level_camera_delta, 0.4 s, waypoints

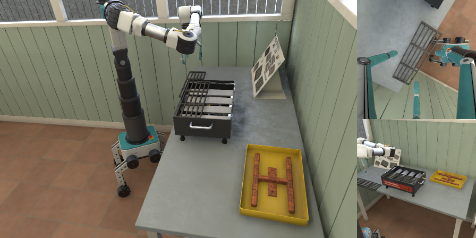R 19 696 1688, 6 100 -2, -97 6 22, 115, tips 0 -64 200, 55 32 200, -55 32 200. Base. Camera 908, -5 57 82, 100 9 0

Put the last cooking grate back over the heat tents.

R498602549501500498501t500500500i500500500m500500500 B500500500
